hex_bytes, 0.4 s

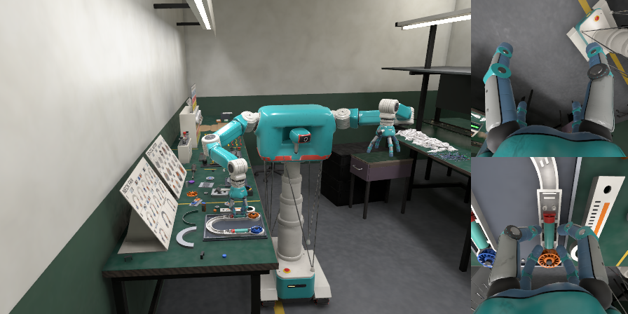R -2 668 1323, 0 100 0, 67 0 75, 37, tips 0 -25 123, 25 0 123, 0 25 123, -25 0 123. L 711 444 1493, 0 100 0, -100 0 -4, 126, tips 0 73 123, 73 0 123, 0 -73 123, -73 0 123. Base. Camera 1516, -1 30 96, 100 2 0

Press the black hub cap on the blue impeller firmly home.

802805711800800800B51800800800800800800800800800800800800800800800800800800000800800800800800800800800800800800800800800800
